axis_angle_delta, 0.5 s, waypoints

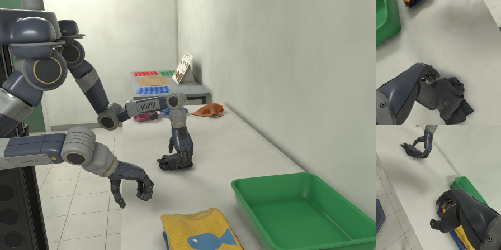R 280 -282 917, 8 5 -100, 85 53 9, 41, tips 15 19 124, 21 75 125, 4 75 125, -12 76 122, -27 78 110. L 454 115 851, -15 44 -89, -28 84 47, 66, tips 15 -7 125, 21 -87 126, 4 -87 125, -13 -88 122, -27 -90 109. Base. Camera 300 -1071 1377, 17 94 -31, 98 -18 -1

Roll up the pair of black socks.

right position: 0.0 0.0 0.0; gripper: 4.2; thumb: 0.0 0.0 0.0; middle: 0.0 0.0 0.0; ring: 0.0 0.0 0.0; little: 0.0 0.0 0.0
left position: -0.1 0.1 -1.7; rotation: 0.82 0.37 0.43 0.1; gripper: 6.6; thumb: 0.0 0.0 0.0; index: 0.0 0.0 0.0; middle: 0.0 0.0 0.0; ring: 0.0 0.0 0.0; little: 0.0 0.0 0.0
base: 0.0 0.0 0.0
